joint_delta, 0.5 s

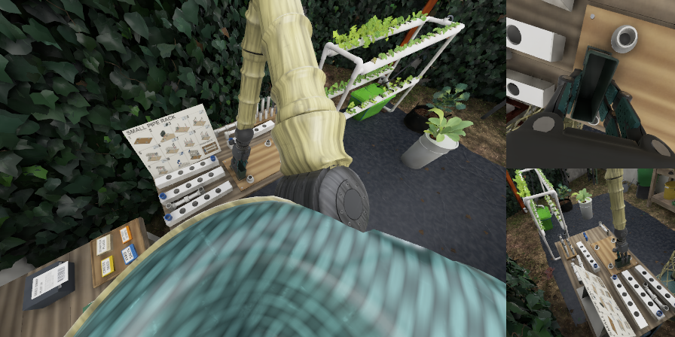R joints 126 38 -13 123 -11 2 -6, 482 -439 73, 8 18 -98, -36 -91 -19, 39. Torso joints 797. Base. Camera 93 -58 852, 34 -44 -83, -80 -60 0

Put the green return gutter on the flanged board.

R447344494505569535556492 B500500499
